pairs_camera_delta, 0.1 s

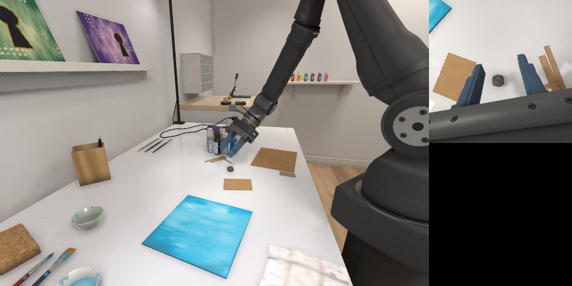R 46 27 753, -63 77 5, -44 -41 80, 52. Camera 1116, -1 -94 -34

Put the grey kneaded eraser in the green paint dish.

position x=+32 y=+6 z=+6 rotation rx=-5.7 ry=+4.2 rz=+3.4
